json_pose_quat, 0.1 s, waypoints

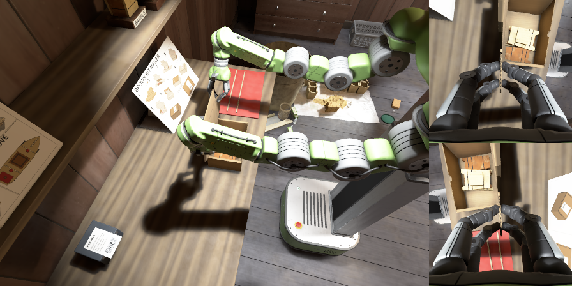R 696 -131 194, 3 37 -93, 99 -13 -1, 0, tips 18 -7 146, 18 6 147, -18 7 146, -18 -7 146. L 698 148 195, 1 -38 -93, -100 -8 2, 0, tips 19 7 147, 18 -6 147, -18 -6 146, -18 8 146. Base. Camera 533 649 996, 13 -55 -83, -98 -19 -3
{"right": {"position": [0.696, -0.131, 0.194], "rotation": [0.129, -0.738, -0.649, -0.136], "gripper": 0.000, "thumb": [0.018, -0.007, 0.146], "index": [0.018, 0.006, 0.147], "middle": [-0.018, 0.007, 0.146], "ring": [-0.018, -0.007, 0.146]}, "left": {"position": [0.698, 0.148, 0.195], "rotation": [0.137, 0.721, -0.666, 0.135], "gripper": 0.000, "thumb": [0.019, 0.007, 0.147], "index": [0.018, -0.006, 0.147], "middle": [-0.018, -0.006, 0.146], "ring": [-0.018, 0.008, 0.146]}, "base": [0.000, 0.000, 0.000]}

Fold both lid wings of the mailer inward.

{"right": {"position": [0.681, -0.128, 0.195], "rotation": [0.100, -0.829, -0.526, -0.163], "thumb": [0.018, 0.005, 0.140], "index": [0.018, -0.014, 0.135], "middle": [-0.018, -0.012, 0.136], "ring": [-0.018, 0.013, 0.136]}, "left": {"position": [0.682, 0.146, 0.196], "rotation": [0.109, 0.811, -0.552, 0.160], "thumb": [0.019, -0.008, 0.140], "index": [0.018, 0.014, 0.136], "middle": [-0.018, 0.014, 0.136], "ring": [-0.018, -0.010, 0.137]}, "base": [0.000, 0.001, 0.000]}
